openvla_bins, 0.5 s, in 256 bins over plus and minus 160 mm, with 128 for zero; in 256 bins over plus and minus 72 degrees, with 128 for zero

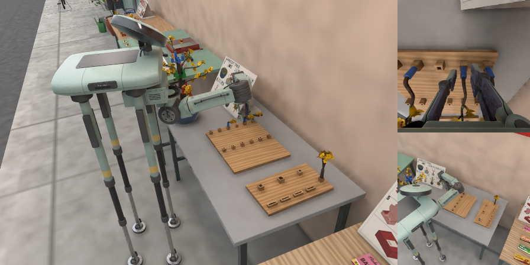R 279 -91 1898, 19 94 28, 93 -26 25, 30. Base. Camera 1070, -8 -83 -56

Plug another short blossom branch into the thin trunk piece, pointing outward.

128 130 129 128 128 128 0 128 128 128
